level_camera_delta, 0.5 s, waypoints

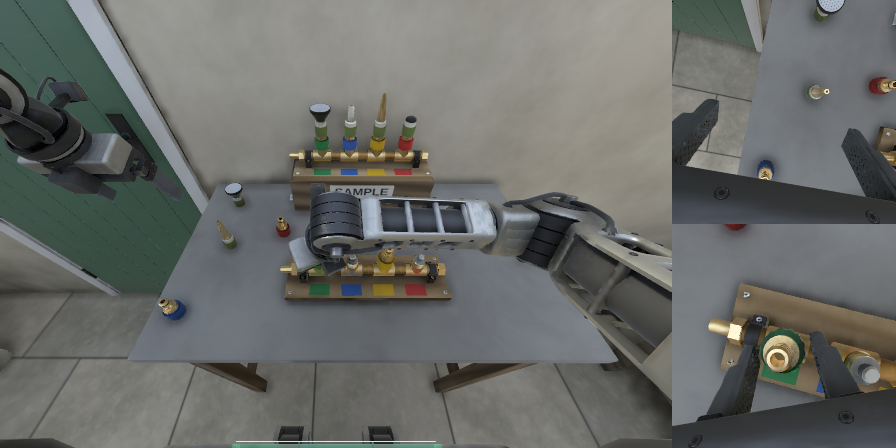R -34 406 259, -16 93 34, 90 -1 44, 46. L -340 272 308, 0 94 34, 100 0 -1, 110. Base. Head 0 49. Camera 494, 0 75 66, 100 0 0

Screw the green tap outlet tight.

R499500503477500489500 L500500500 B500500500 E500500
